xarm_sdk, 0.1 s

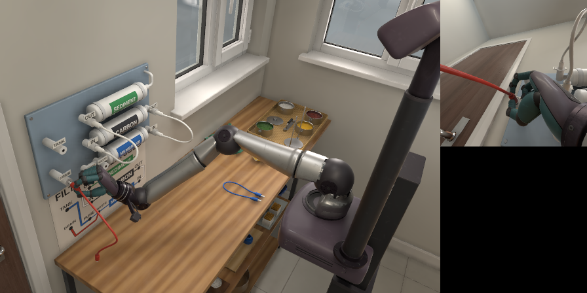R 705 410 356, 61 79 4, -7 0 100, 3, tips 18 32 108, 26 54 107, 6 45 63, -10 43 55, -22 42 50. Camera -39 939 1108, 38 -73 -57, -85 -51 9
arm.set_servo_cartesian([705.3, 410.0, 355.8, 87.6, 3.4, 142.3])
arm.set_gripper_position(29)
arm.move_thumb(18.2, 31.6, 107.7)
arm.move_index(25.9, 54.4, 107.3)
arm.move_middle(6.2, 45.4, 62.7)
arm.move_ring(-9.8, 43.4, 55.3)
arm.move_little(-22.0, 42.3, 50.2)

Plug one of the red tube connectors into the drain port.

arm.set_servo_cartesian([704.8, 410.6, 358.2, 87.4, 3.5, 142.3])
arm.set_gripper_position(5)
arm.move_thumb(18.1, 46.9, 99.5)
arm.move_index(21.2, 42.2, 99.0)
arm.move_middle(6.2, 45.4, 62.8)
arm.move_ring(-9.9, 43.5, 55.0)
arm.move_little(-21.5, 41.8, 50.7)
